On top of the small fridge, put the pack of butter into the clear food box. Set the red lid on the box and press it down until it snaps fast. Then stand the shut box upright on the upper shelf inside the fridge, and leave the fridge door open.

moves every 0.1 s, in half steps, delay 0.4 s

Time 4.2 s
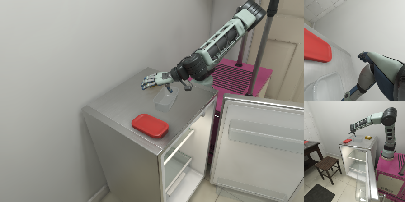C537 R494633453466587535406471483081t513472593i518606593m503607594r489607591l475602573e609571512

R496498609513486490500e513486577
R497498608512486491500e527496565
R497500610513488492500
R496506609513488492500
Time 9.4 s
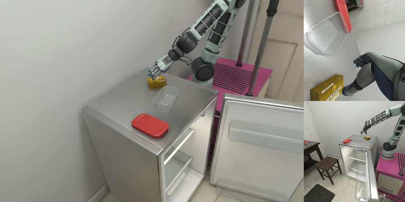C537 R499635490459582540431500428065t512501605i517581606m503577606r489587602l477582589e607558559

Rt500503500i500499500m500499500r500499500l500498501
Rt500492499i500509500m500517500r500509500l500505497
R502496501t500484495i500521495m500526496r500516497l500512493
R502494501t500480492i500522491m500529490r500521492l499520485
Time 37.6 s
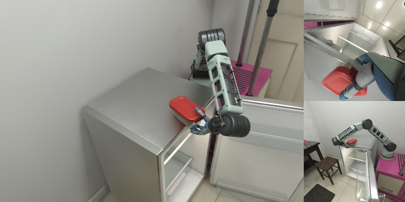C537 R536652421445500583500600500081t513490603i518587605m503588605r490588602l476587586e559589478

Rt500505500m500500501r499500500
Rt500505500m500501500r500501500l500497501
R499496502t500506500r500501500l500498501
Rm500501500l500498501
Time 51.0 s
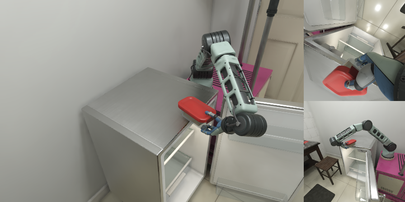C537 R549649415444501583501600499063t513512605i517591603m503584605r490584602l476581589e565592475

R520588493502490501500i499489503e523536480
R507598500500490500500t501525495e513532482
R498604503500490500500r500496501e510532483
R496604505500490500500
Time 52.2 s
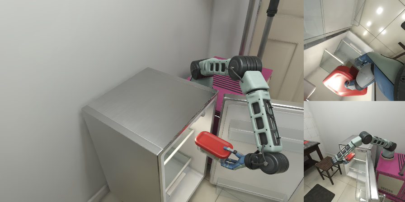C537 R569697407429500570500600500062t513513605i517590604m503584605r490585602l476581589e596617460

R429550559
R425538564500496500500
R424524565e481482506
R421514566
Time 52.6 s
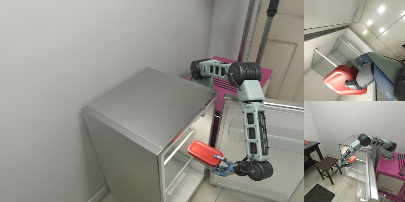C537 R561717413425500566500600500061t513514605i517590604m504585605r490585601l476581589e594622458

R421508566
R419508569t500522495
R425508564i500490503
R433506557
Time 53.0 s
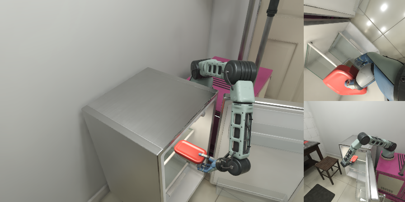C537 R544727426423501564501600500061t513514605i517589604m504585605r490585601l476581589e589619458

R449502542
R470500527
R485498514
R496498505
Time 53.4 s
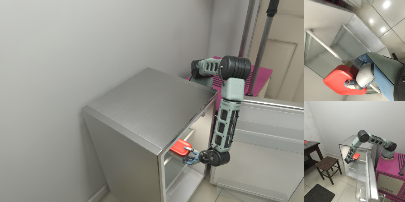C537 R527729440423501564501600500061t513514605i517590604m504585605r490585601l476581589e582614459

hold
hold
hold
R499496502
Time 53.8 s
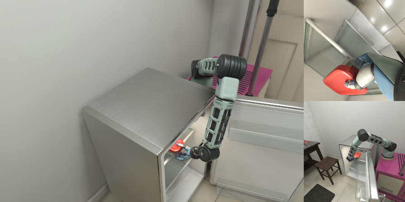C537 R519730447423501564501600500061t513514605i517590604m504585605r490585601l476581589e579613460

hold
hold
hold
hold
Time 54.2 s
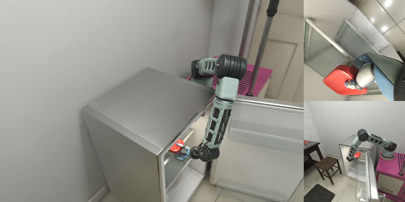C537 R519730447423501564501600500061t513514605i517590604m504585605r490585601l476581589e579613460

R502496501
hold
hold
hold
hold
hold
hold
Rm500489501
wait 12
Ri500490503
hold
hold
Rt499522495
hold
R499500502
R499510502t500522495m500488500
R498518503
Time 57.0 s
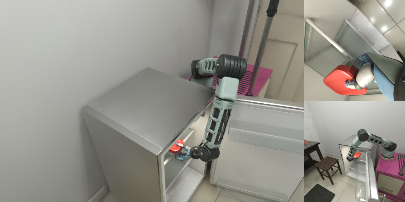C537 R519730447423501564501600500061t513514605i517590604m503585605r490585601l476581589e579613460

R500518503r501493501
R502512501
hold
R499500502t501522495
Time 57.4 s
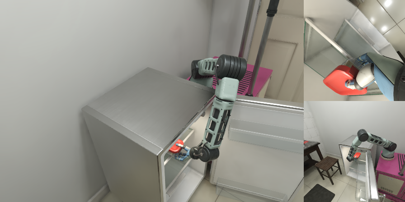C537 R519732447423501564501600500061t512514605i517590604m503585605r490585601l476581589e579614459

hold
hold
Rm501489500r500494501
hold
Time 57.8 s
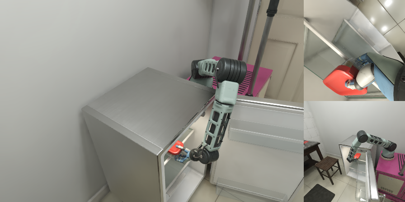C537 R519735447423501564501600500061t512514605i517590604m503585605r490585601l476581589e579617458

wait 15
Rt501522495
hold
hold
Rt502523495
hold
Rt501515497i500494502m500493500r500496501
R502500501t500504499i500499500m500498500r500499500
R503502500t500499500i500501499m500501500r500501500l500501500
Rt500498500i500502498m500502500r500503500
R507500498t500498500i500504498m500504500r500504500l501502499
R514498491t500495500i500506497m500506499r500505500l500505497
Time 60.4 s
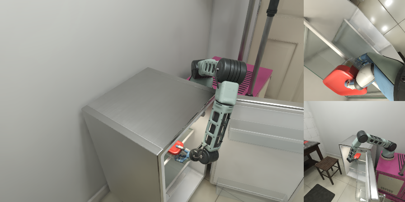C537 R519735447423500564501600500062t513513605i518590604m504585605r490585602l476581589e579617458

R526494482t500479499i500513492m500513494r500511495l500509495
R542484471t500473496m500510495r500509496
R546472469t500483497i500505497m500504498r500503498l500503498
R518460489t500496498i500498501m500498501r500497502
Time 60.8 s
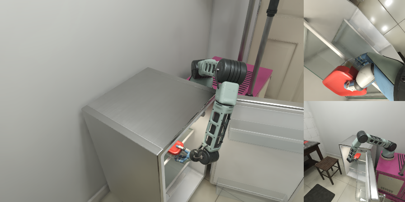C537 R520736447423500564501600500068t513510605i518592602m504587605r490588602l476582589e579618457

R489458512t500502501i500495504m500495503r500494503l500499501
R470474527i500494504m500494504r500495503
R460490533i500493504m500495503e492488507
R458496536i500493504e490492503
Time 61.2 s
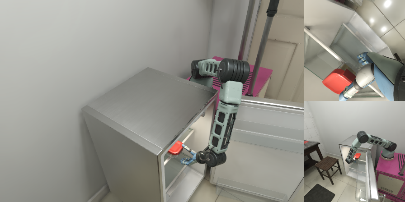C537 R527733441423500563501600500081t513486602i518604595m503598600r490597598l476590584e582617458

R459498534t500501500i500493504
R459498534m500497500
R462498534
R470498527
